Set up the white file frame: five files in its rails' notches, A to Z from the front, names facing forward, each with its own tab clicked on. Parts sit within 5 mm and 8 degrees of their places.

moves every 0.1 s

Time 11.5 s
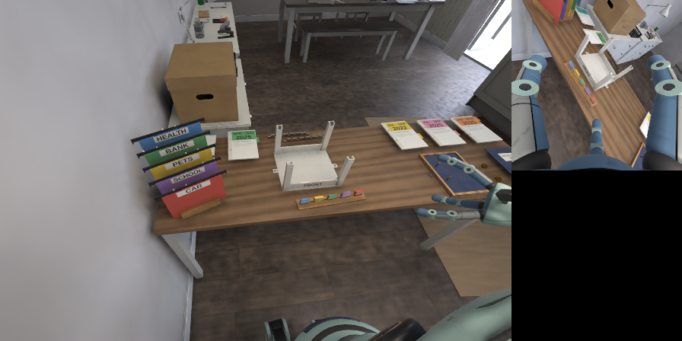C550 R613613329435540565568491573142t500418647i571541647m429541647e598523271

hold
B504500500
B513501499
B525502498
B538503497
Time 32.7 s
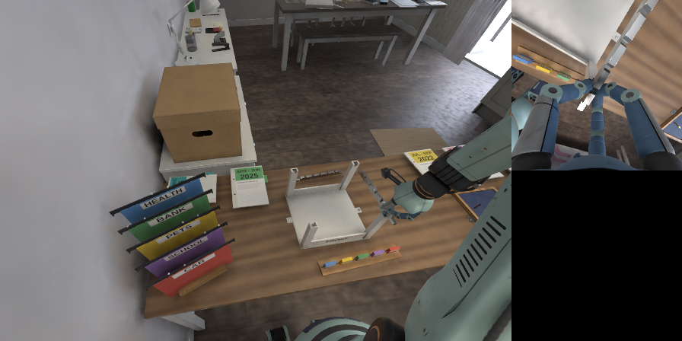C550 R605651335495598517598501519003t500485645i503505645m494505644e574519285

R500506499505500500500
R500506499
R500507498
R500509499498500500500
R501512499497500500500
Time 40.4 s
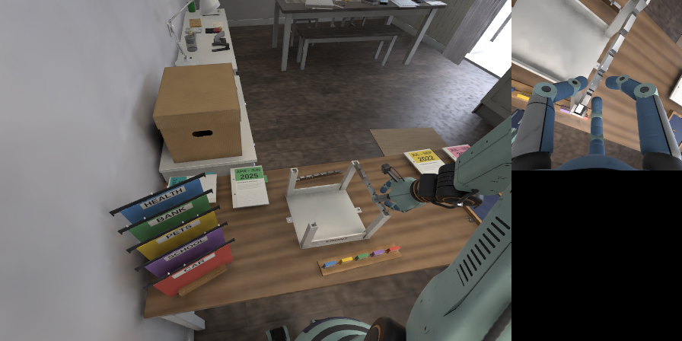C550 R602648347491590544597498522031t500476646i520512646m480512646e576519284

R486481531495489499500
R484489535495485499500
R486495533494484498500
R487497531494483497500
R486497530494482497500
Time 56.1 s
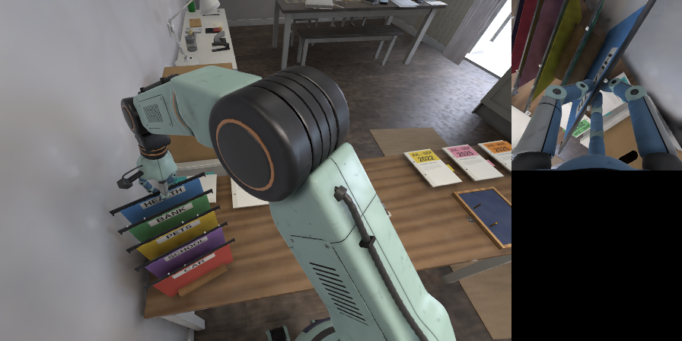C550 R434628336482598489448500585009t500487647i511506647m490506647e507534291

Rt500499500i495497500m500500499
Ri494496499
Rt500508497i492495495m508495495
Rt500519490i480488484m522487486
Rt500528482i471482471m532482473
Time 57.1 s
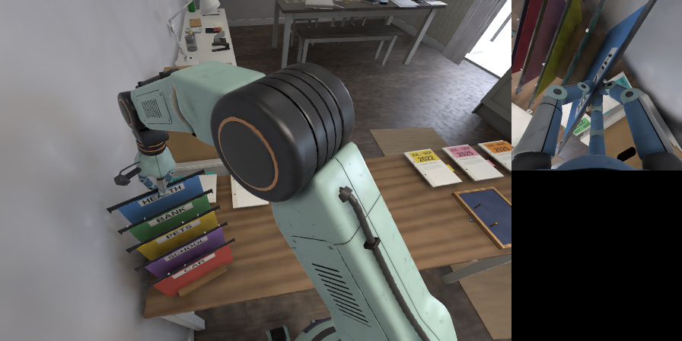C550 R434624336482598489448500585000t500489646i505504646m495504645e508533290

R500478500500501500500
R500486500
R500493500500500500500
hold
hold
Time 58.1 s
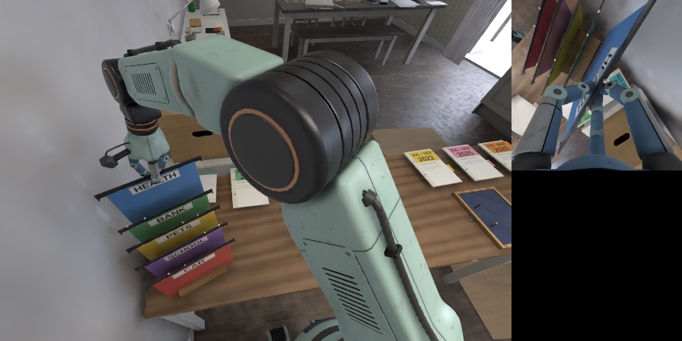C550 R435608336482598489448500586000t500489646i505504646m495504645e510529287

R512454502500502500500
R519453503500503500500
R528457504500504500500
R535464505500504500500
R543473506499504499500
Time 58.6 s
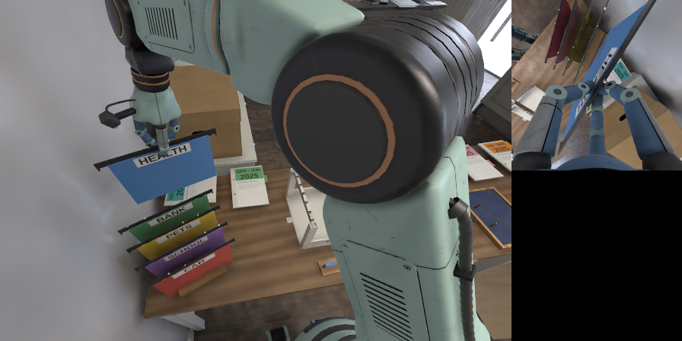C550 R449585339481598491454499589000t500489646i505504646m495504645e520521282

R548483507499504499500
R550492508500504499500
R551498508500504499500
R551504508500503499500
R552508508500503499500
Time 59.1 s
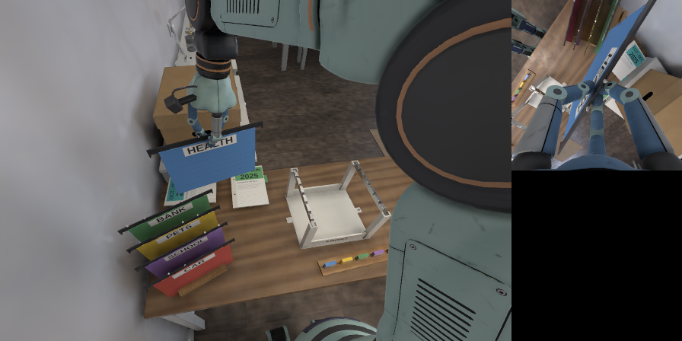C550 R477584343481598492461500592000t500489646i505504646m495504645e535514276

R551510507500504499500
R550511507500504499500
R550512508500504499500
R551512508500504499500
R551512508500504499500
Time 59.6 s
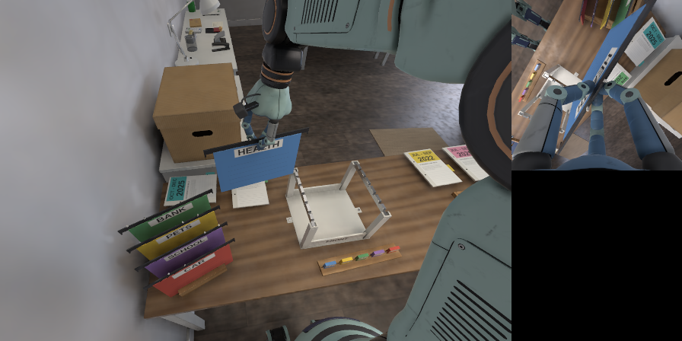C550 R505590348480598493468500595000t500489646i505504646m495504645e544511271

R550511508500504499500
R550511508500504499500
R550512508500504499500
R550512508500504499500
R550513508500504499500
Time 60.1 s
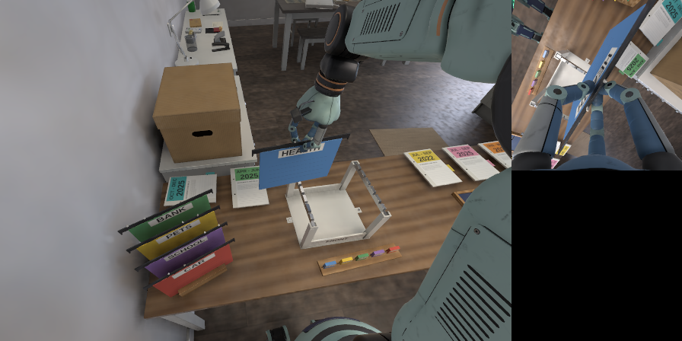C550 R533597352480598495475500597000t500489646i505504646m495504645e549510272

R550513508500504499500
R550513507500504499500
R550514507500504499500
R549516508500503499500
R545516508500502499500
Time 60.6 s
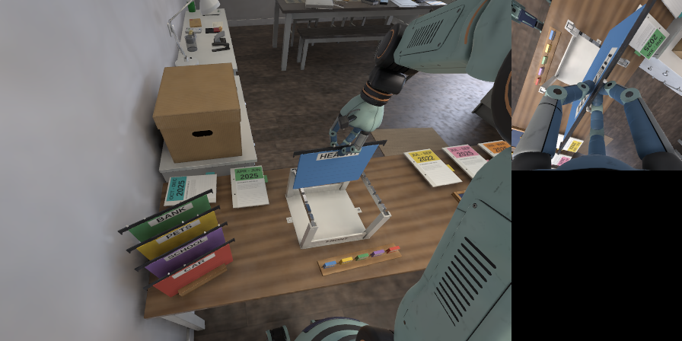C550 R560605357480598496482501598000t500489646i505504646m495504645e556513278

R539516506
R527514504500501499500
R514511502
R505506501
hold
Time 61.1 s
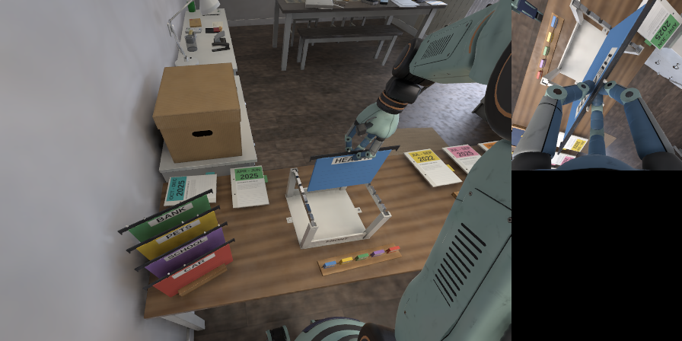C550 R570611358480598496483501598000t500489646i505504646m495504645e560516283

hold
R500504500
R500511500
R500521500
R500529500
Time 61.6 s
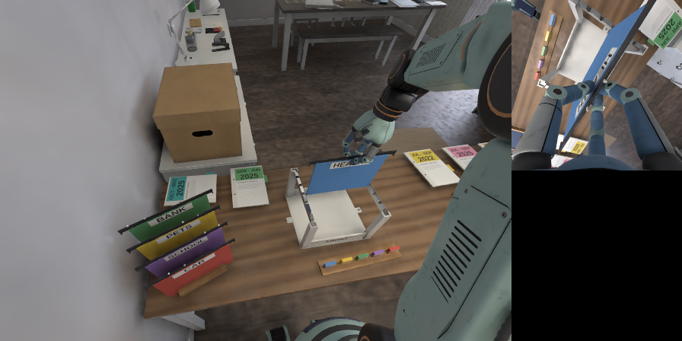C550 R570617358481598496483501599000t500489646i505504646m495504645e561517285

R500536501
R500540501
R500542500
R500541500501500500500
R500537500
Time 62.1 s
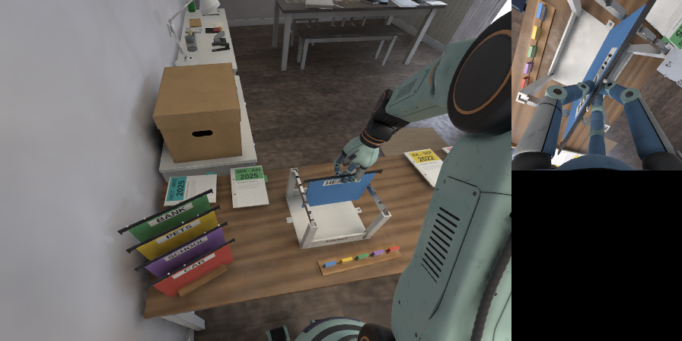C550 R570639358481598496483501599000t500489646i505504646m495504645e563523294

R500532500
R500523500
R500514500
R500507500
hold
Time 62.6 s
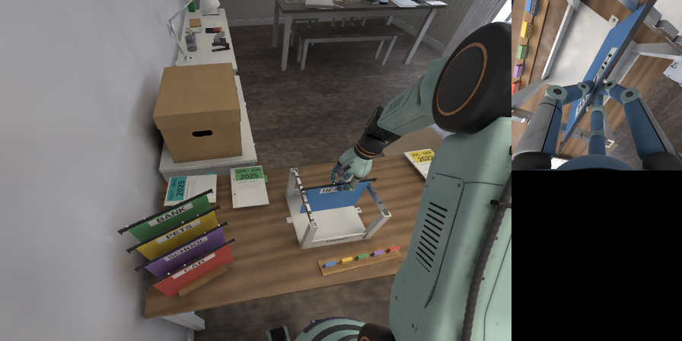C550 R570649358481598496483500599000t500489646i505504646m495504645e565527300

hold
hold
R500503500
R500507499500501501500
R500511499
R500512499
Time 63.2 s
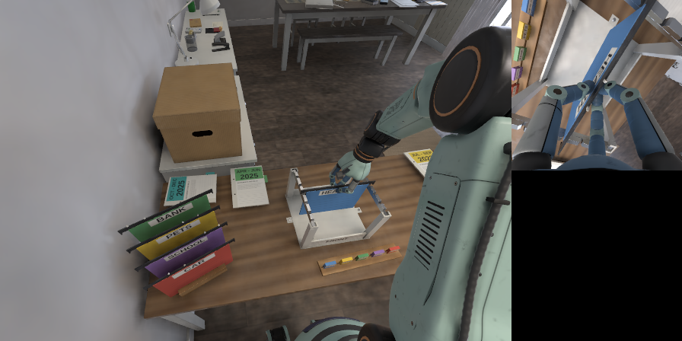C550 R570652358480598497484500599000t500489646i505504646m495504645e565528301

R500511500
R500509500
R500505500
hold
hold
Rt500521487i476485479m524485480
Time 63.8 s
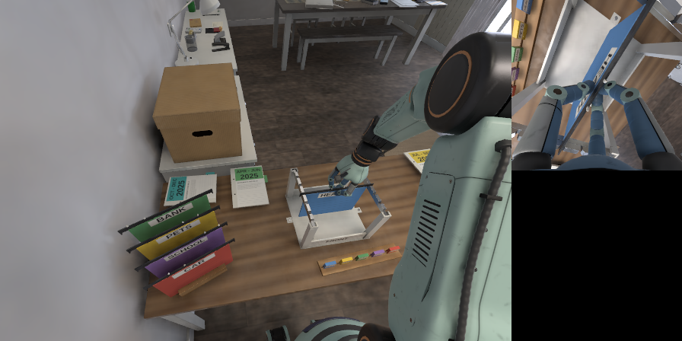C550 R570656358480598497484500599000t500489646i505504646m495504645e566530303

R500500500t500508496i491494494m509495494
Rt500499500i501500500m499500500
Rt500497500i502501500m497501500
Rt500496500i504502500m496502500
Rt500492500i509505500m492504501
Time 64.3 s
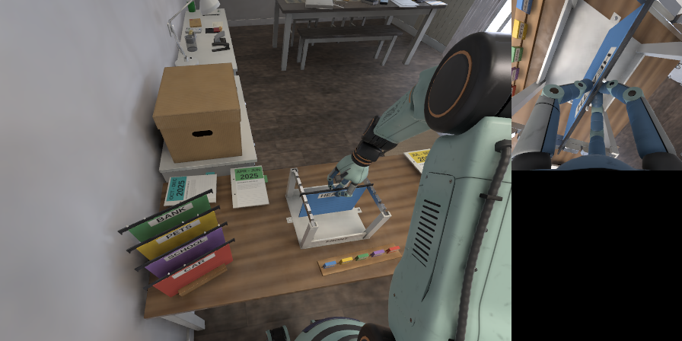C550 R570656358480598497484500599008t500484646i508506646m491506645e566530303

Rt500492500i509504500m492504501
Rt500497500
Rt500501500
hold
R500499500m499501500
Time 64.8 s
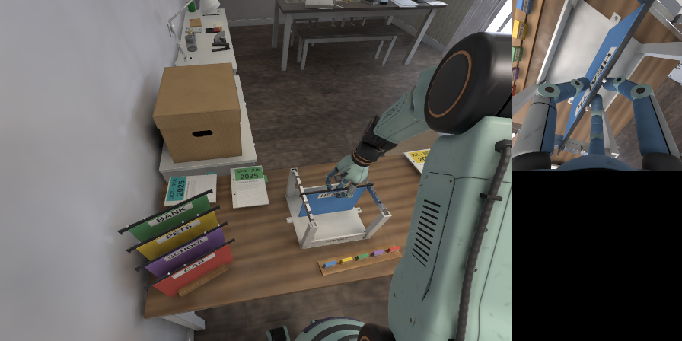C550 R570656358480598497484500599022t500480646i516509646m484509646e566530303

R500494501
R499487502t500495500i505503500m495503500
R496479500
R491474498
R477475494500499500500
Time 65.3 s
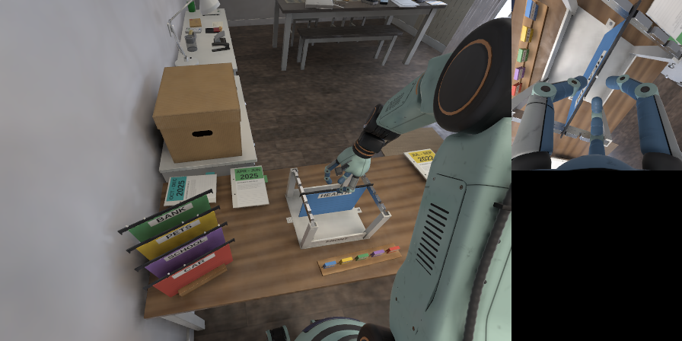C550 R567646358480598497484500599032t500476646i521512646m479512646e564526299

R462481491500498500500
R453485490500497500500
R451488489500496501500
R451489488499496501500
R451489488499495501500
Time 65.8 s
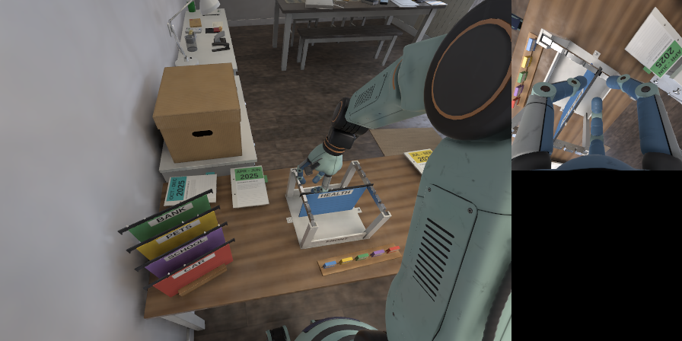C550 R541638352480598495477500597033t500475646i521512646m479512646e553519290

R451490488500495500500
R451490489500495500500
R452491489500495501500
R451491489500495501500
R451491488500496501500
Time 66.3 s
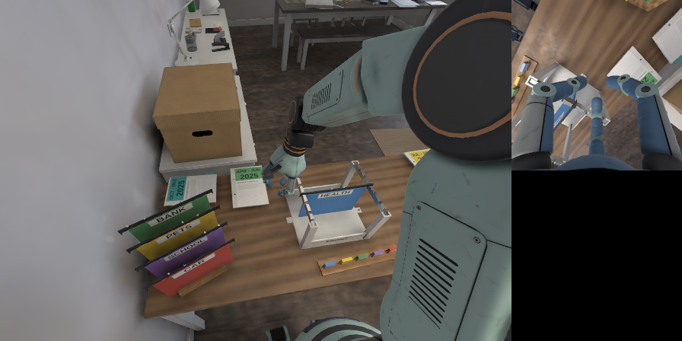C550 R514633345481598494468500595033t500475646i521512646m479512646e544516284

R451491488500496501500
R451490488500495501500
R451490489499495501500
R452491489499495501500
R451492489500495501500
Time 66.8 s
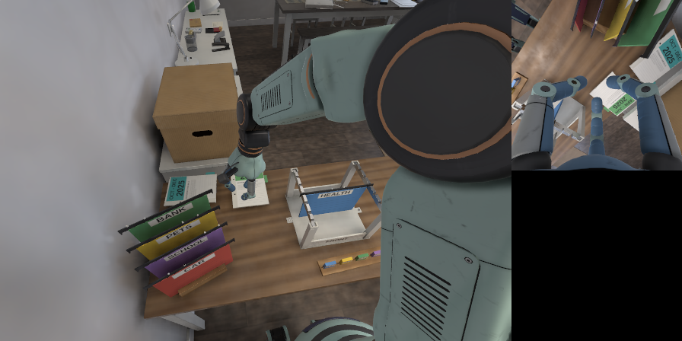C550 R487628338482598491460500591033t500475646i521512646m479512646e536516282

R451492489500495501500
R451491489500495501500
R451492489500496501500
R451493488500496501500
R450495488500496501500
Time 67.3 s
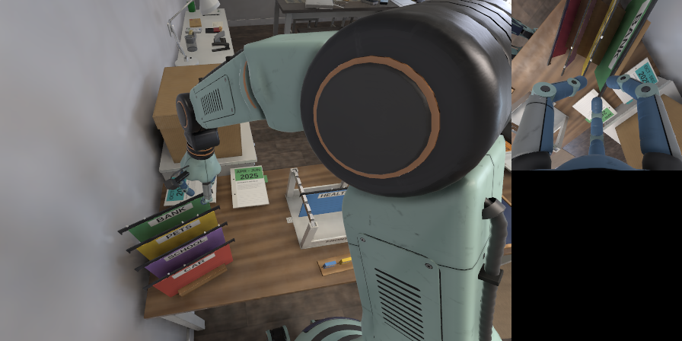C550 R460623332482598490452500588033t500475646i521512646m479512646e525519282

R451497489500496501500
R454500490500497501500
R460504491500498501500
R473507494
R486509497
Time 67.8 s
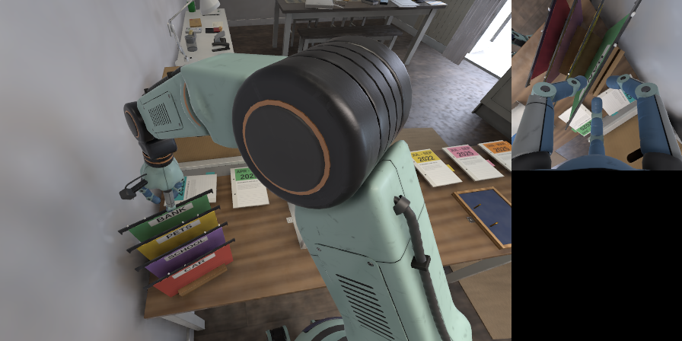C550 R440625327482598490448500586033t500475646i521512646m479512646e513525284

R495506499
hold
hold
R501504500
R501510500
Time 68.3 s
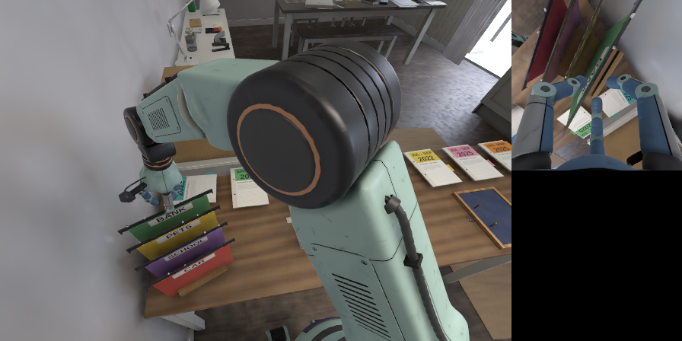C550 R439627327482598490448499586033t500475646i521512646m479512646e512526285

R501516499500499500500
R500520499
R500517499
R500512500
R501506500
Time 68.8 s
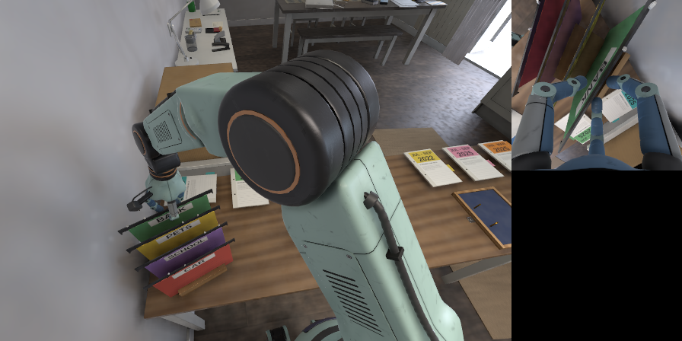C550 R440636326482598489448500585033t500475646i521512646m479512646e510529287

R500502500
hold
Rt500505500i496498500m503498500
hold
Rt500505500i496498500m503498500
Rt500505500i496498500m503498500
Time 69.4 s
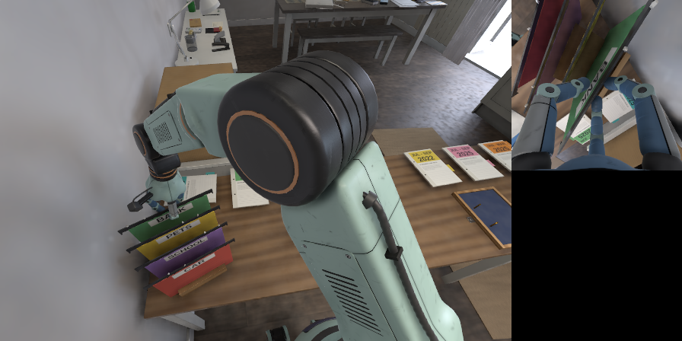C550 R440636326482598490448499585024t500481646i517510646m482511646e510529287

Rt500505500i496498500m503498500
Rt500505500i496497500m503498500
Rt500505500i496497500m504498500
Rt500505500i496497500m504498500
Rt500505500i496498500m504498500
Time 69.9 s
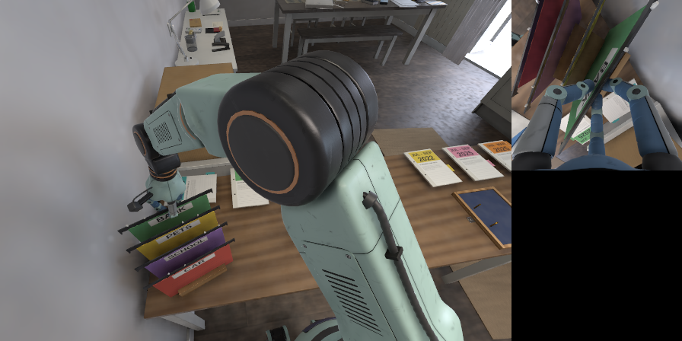C550 R440636326482598490448499585011t500488647i512507647m487508646e510529287

Rt500500499i495497500m504498500
Rt500499499i495497499m504497500
Ri495496499m499500500
Ri495496499
Ri495496500
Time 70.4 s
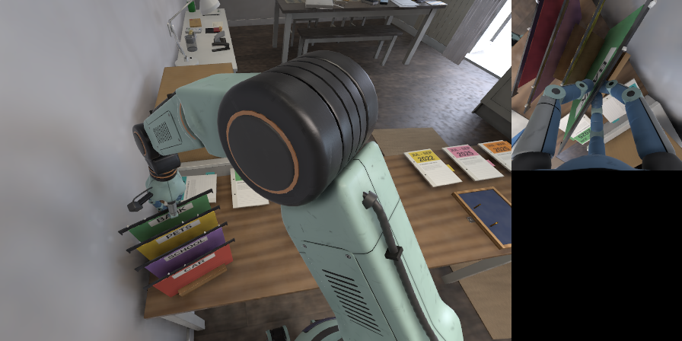C550 R440636326482598490448499585008t500486647i507505647m488507647e510529287

Rt500511495i487492491m514492492
Rt500521488i476485479m527484481
R500499500t500528481i470481467m533481471
R500495500i471481469m530482473
R500489500
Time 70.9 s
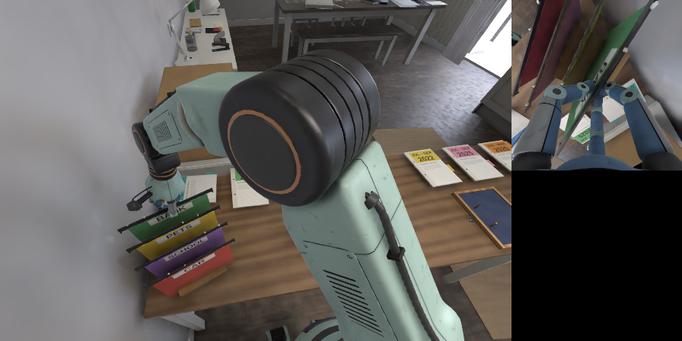C550 R440634326482598490448499585000t500489645i504504645m494504644e510529287

R500481500
R501475500
R500478500
R500485499
R500493500
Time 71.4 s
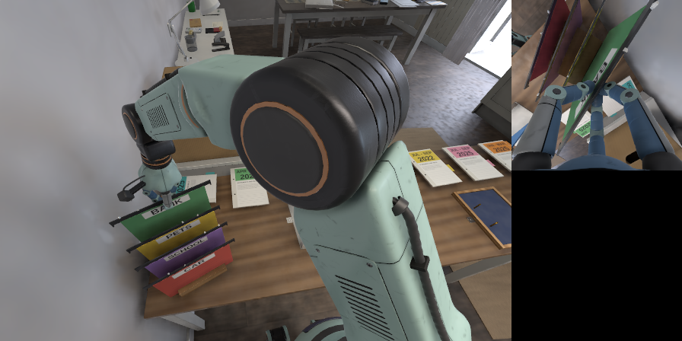C550 R440624326482598490448499585000t500489645i504504645m494504644e513526284

hold
hold
hold
R500493500
R501484500
R504471500
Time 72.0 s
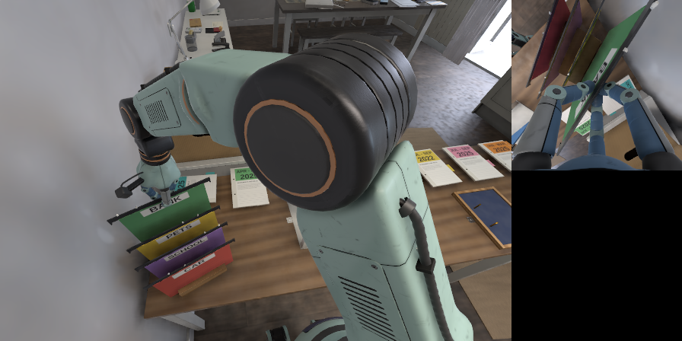C550 R440621326482598490448499585000t500489645i504504645m494504644e514525283

R508461500
R515454501
R522454502
R532458503499501499500
R540466504499502499500
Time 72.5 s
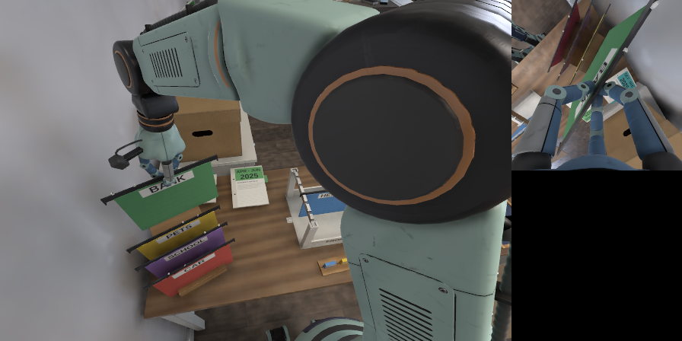C550 R450598327482598489448500586000t500489645i504504645m494504644e525517277

R546475505500503500500
R551483505500504500500
R553491505500505499500
R552497505500505499500
R553502505500505499500
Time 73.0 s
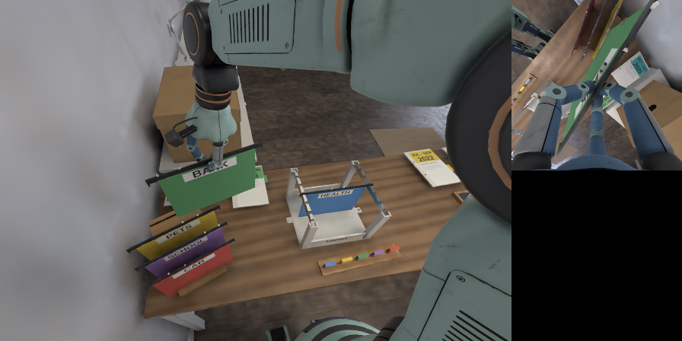C550 R477590330480598491455499589000t500489645i504504645m494504644e540510267

R553506505499505499500
R554507506500505499500
R554508506500505499500
R553508505500505499500
R553509505500505499500
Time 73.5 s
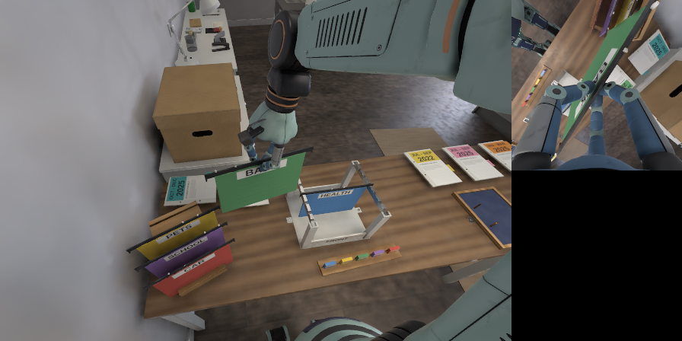C550 R507593334480598493464499593000t500489645i504504645m494504644e548507259

R553509505500505499500
R553508506500505499500
R553508506500505499500
R553509506500505498500
R553509506500505498500t500526483
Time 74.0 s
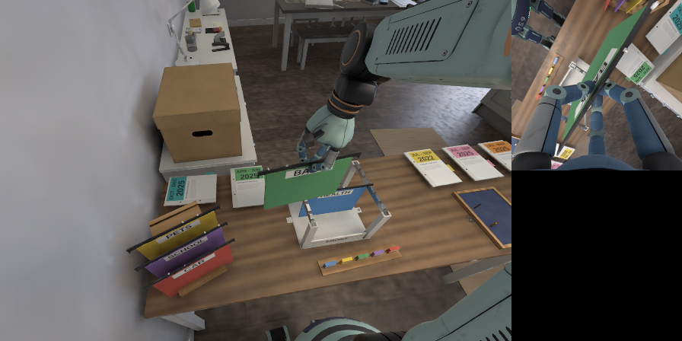C550 R536598337479598495473499596000t500489645i504504645m494504644e551507258

R553510506500505499500
R553511506500505499500
R552512506500504499500
R549514506500503499500
R543514505500502499500
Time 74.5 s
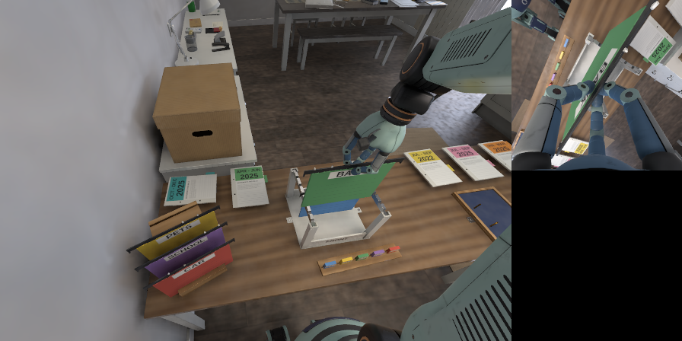C550 R564604340479598496481499598000t500489645i504504645m494504644e555508265

R530513504
R516511502
R506507501
R502502501
hold
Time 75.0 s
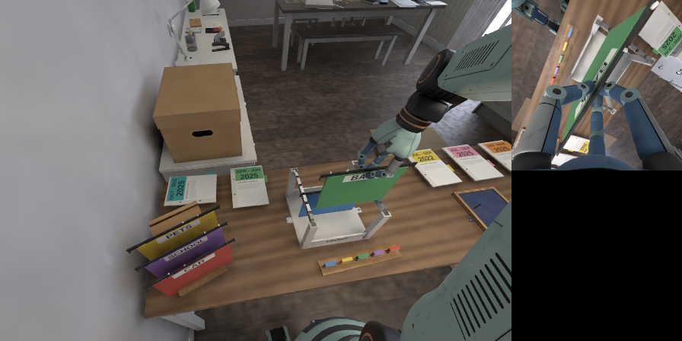C550 R573609341479598497482500598000t500489645i504504645m494504644e557510269

hold
R500506500
R499514500
R499526499
R500536499500501500500
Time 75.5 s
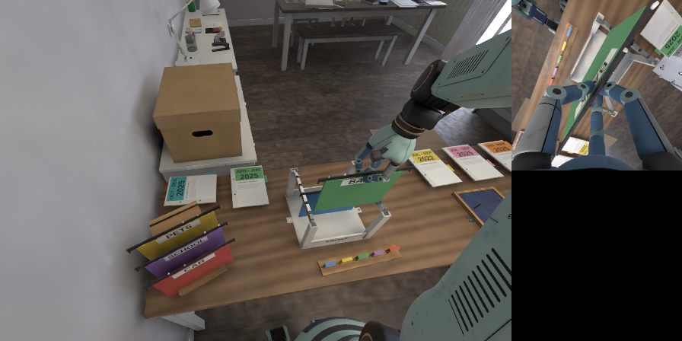C550 R573615341480598496482500598000t500489645i504504645m494504644e558511272

R500542500
R500545500
R500547499
R500546499
R500542499
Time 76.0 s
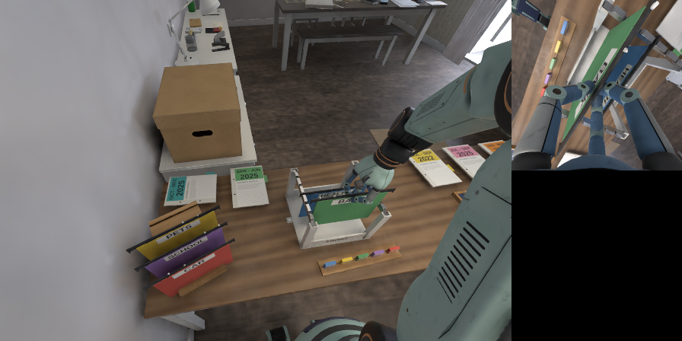C550 R573640340479598496483500598000t500489645i504504645m494504644e563517285

R500537499
R500528499
R500519500
R500513500
R500510500
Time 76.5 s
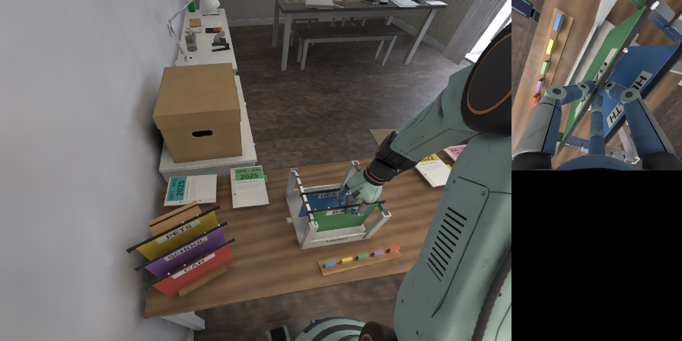C550 R573654340480598496483500598000t500489645i504504645m494504644e566523294

R500506500
R500502500500500501500
hold
hold
Rt500520488i476485479m523486482
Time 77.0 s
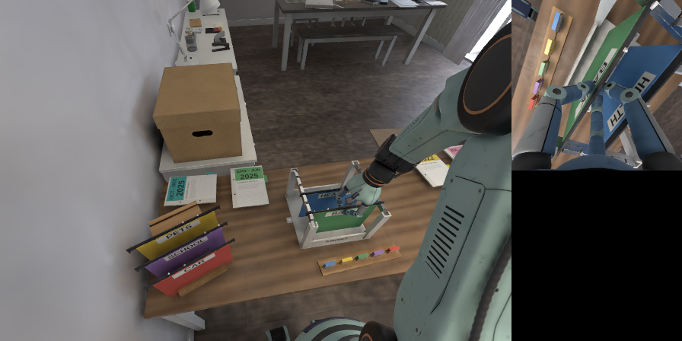C550 R573656340479598497483500598000t500489645i504504645m494504644e567524295

Rt500507496i491494494m509495495
Rt500499500i501500500m499500500
Rt500497500i502501500m498501500
Rt500496500i504502500m496502500
Rt500492500i510505500m494503501
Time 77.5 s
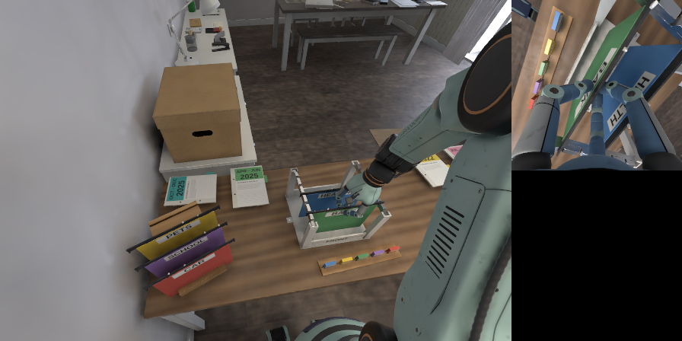C550 R573656340479598497483500598006t500485646i506506646m491506644e567524295

Ri512505500m493503501
Rt500498501i509504501m494503502
R500499500i504501501
R500494501
R499487502t500495500i504502500m494503500
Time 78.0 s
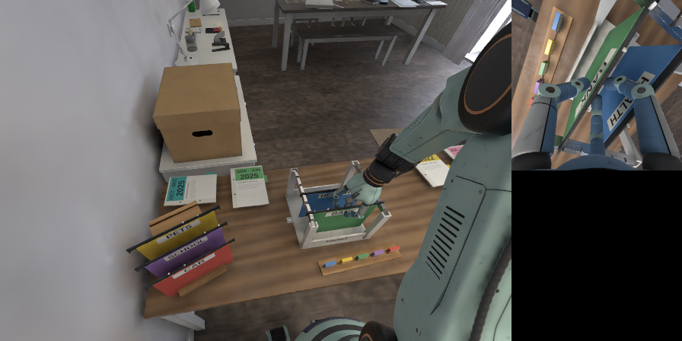C550 R573655340479598497483500598022t500481647i517510647m484509646e566523294

R496478501m495503500
R489473498
R473477495500499500500
R458484493500498500500
R451489491500496500500
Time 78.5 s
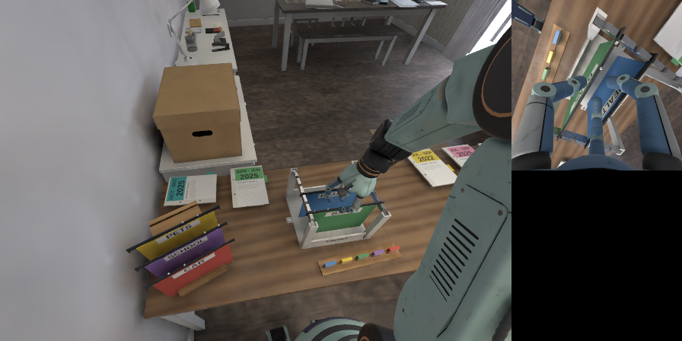C550 R561643339479598497481499598032t500475647i521512647m479512646e559516285

R449491491500495500500
R449492491500495501500
R449493491500495501500
R448493491500495501500
R447494491499495501500
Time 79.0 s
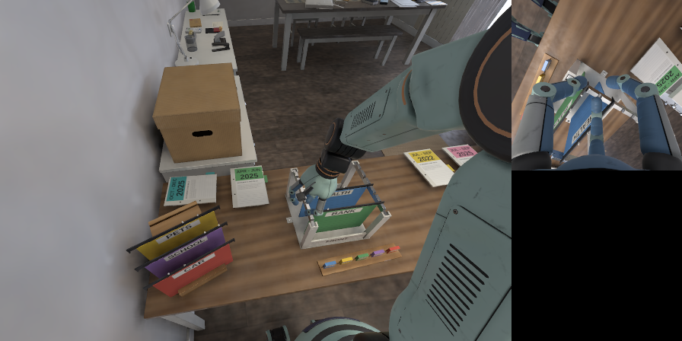C550 R533639333480598495472499596032t500475647i521512647m479512646e549513278

R448494491499495501500
R448494491500495501500
R448494491500495501500
R448494491500495501500
R448494491500495501500
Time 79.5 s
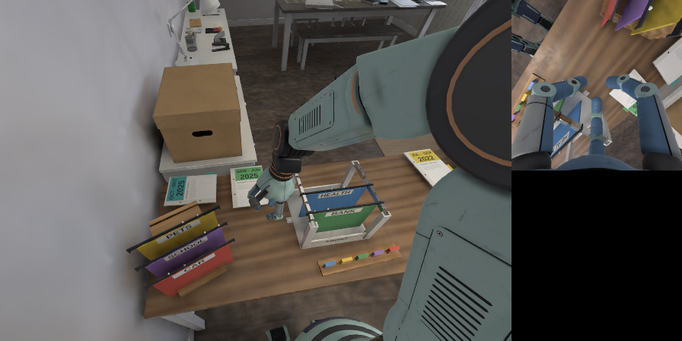C550 R505635328481598493463500593032t500475647i521512647m479512646e542513275

R448495491500495501500
R448495492500495501500
R447494492499495501500
R448495491499495501500
R448496492500495501500
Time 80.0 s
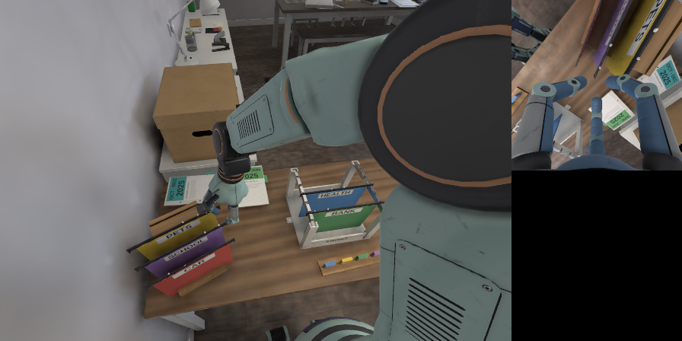C550 R477632323482598491454500589032t500475647i521512647m479512646e532515277

R448497491500495501500
R449498491500496501500
R452500492500497501500
R458502493
R470505495500499501500
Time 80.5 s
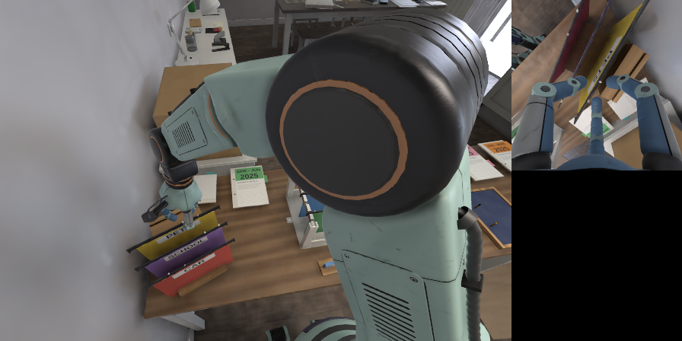C550 R450632318483598489449500586032t500475647i521512647m479512646e518521280

R482506497
R493504499
hold
hold
hold
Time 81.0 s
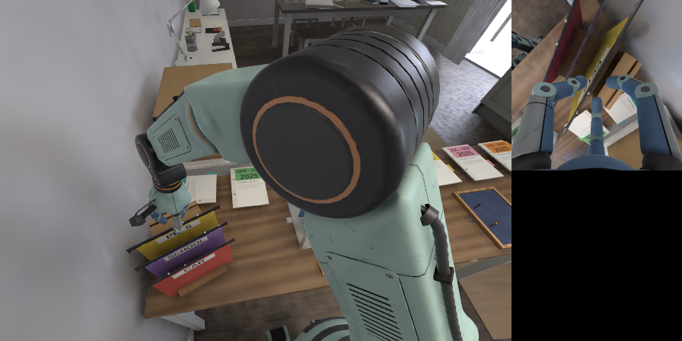C550 R445634317482598489448500586032t500475647i521512647m479512646e515523281

R500505500
R500510500
R500516501
R499519501
R499517500
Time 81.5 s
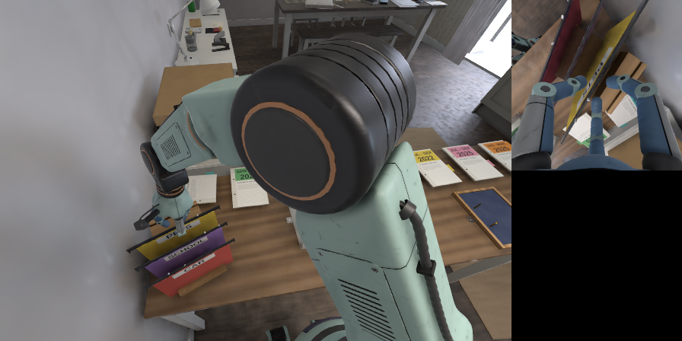C550 R445640317482598489448500586032t500475647i521512647m479512646e513525283

R500512500
R500506500
hold
hold
Rt500505500i496498500m504498500
